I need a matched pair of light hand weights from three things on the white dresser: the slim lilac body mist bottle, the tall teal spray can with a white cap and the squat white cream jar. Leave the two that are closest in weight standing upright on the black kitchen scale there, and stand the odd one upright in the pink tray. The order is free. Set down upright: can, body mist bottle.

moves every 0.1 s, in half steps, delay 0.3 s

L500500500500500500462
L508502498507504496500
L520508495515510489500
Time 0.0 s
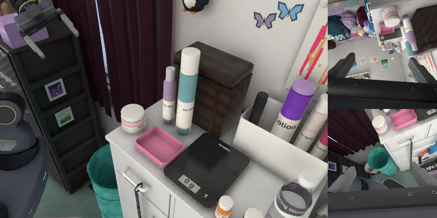C541 R423586339541572556557527423110e329573324 L427585420567556451571471564110e319576422

L540516493530518480500
L558522492543526471500
L572528489554534465500
L582532485563538461500
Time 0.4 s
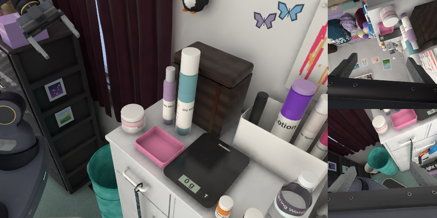C541 R423587339541572556557527423110e329573324 L430586419567557452573463558093e320576423

L586534485568540461500
L587534487569540460500
L589536486570540462500
L589538486573542463500
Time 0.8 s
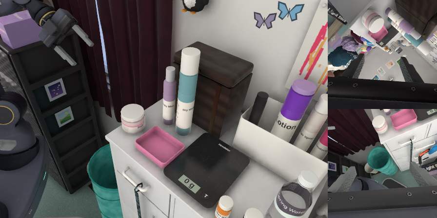C541 R423587339541572556557527423110e329573324 L443592417570557457570433524072e326573431

L587536487572540465500
L588536489576542468500
L584536489575540471500
L581538488578540471500
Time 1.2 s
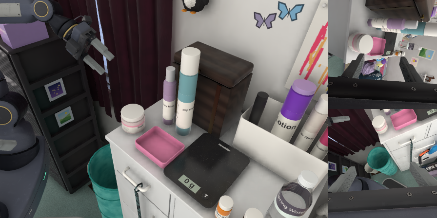C541 R424587339541572556557527423110e329573324 L464600414574558466544420460072e340570439

L577536490575540473500
L574534492574540476500
L569534492567534480500
L562530492557530483500
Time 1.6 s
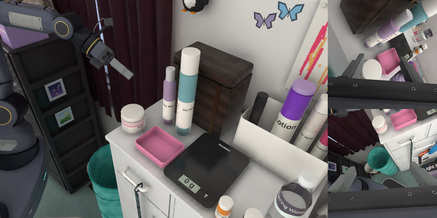C541 R424587339541572556557527423110e329573324 L479607412577558474515443419072e357567444

L547524494542522489500
L533518497527512494500
L517510497511504496500
hold
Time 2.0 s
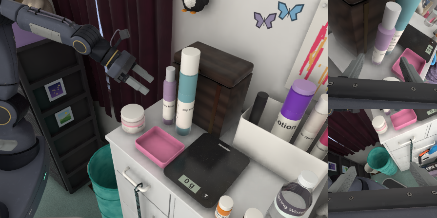C541 R424587339541572556557527423110e329573324 L494614410580557481486488402072e374568446

hold
hold
hold
L499500498
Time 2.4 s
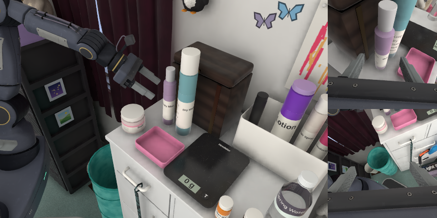C541 R424587339541572556557527423110e329573324 L499617410581557484480500402072e379569446

L502500499
L511506496
L523514496
L536524491
L544530489
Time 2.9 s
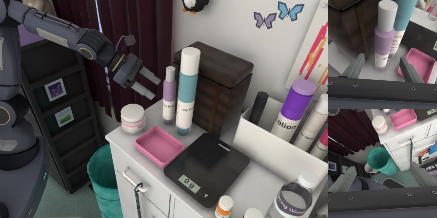C541 R424587339541572556557527423110e329573324 L499617410581557484480500402072e379569446

L544528489
L535524493
L522514494500500500500
L514510496500500500460
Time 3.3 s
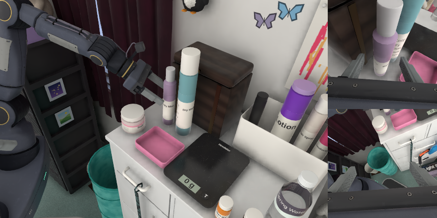C541 R424587339541572556557527423110e329573324 L506622408581557484480500402072e387570445

L510506497500500500460
L506504499500500500460
hold
L497498499500500500464
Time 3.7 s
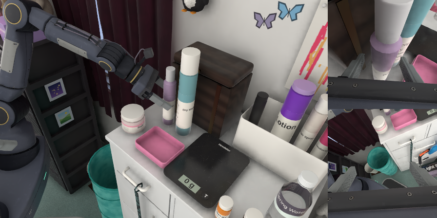C541 R424587339541572556557527423110e329573324 L512626407580557484480500402072e394572444

L497498499
hold
hold
hold
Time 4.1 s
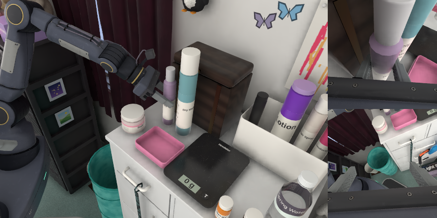C541 R424587339541572556557527423110e329573324 L513627407580557484480500402039e395573444

hold
hold
hold
L497498499
hold
L496496498
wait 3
L497486499
L497474499
L496458500
L496450500
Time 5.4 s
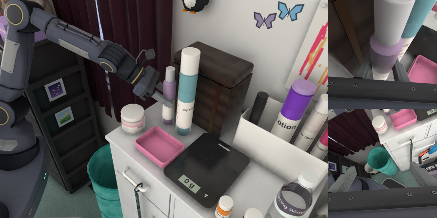C541 R424587339541572556557527423110e329573324 L513627407580557484480500402038e395573444

L497452499
L497462499
L497478499
hold
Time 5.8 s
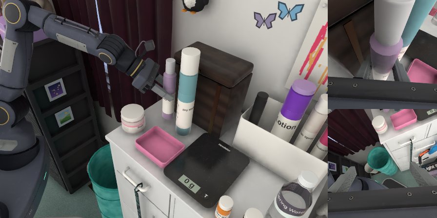C541 R424587339541572556557527423110e329573324 L513618407580557484480500402038e394572444

hold
hold
L490496490
L483494478502502499500
L474490459502504499500
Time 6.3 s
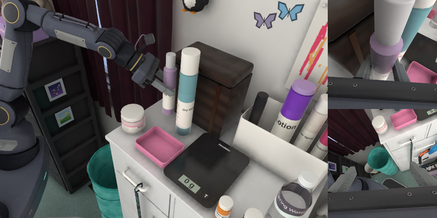C541 R424587339541572556557527423110e329573324 L513615407580557484480500402038e393572444

L474490443500506500500
L481486423500506500500
L494482409500508500500
L513480398500508500500
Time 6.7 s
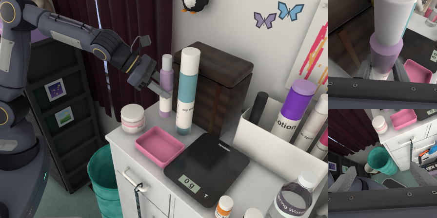C541 R424587339541572556557527423110e329573324 L510614403580557483479500402038e391571443

L530482400499506498500
L546488404499506498500
L555492411499506498500
L561496414500506500500
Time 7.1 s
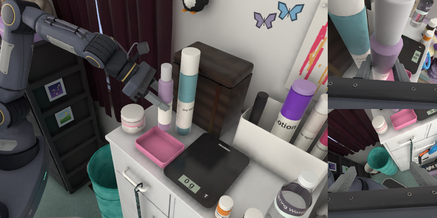C541 R424587339541572556557527423110e329573324 L510611382579558478473500404038e396571438

L564498419500506500500
L571504422499506498500
L574510428499506498500
L571518431499506498500
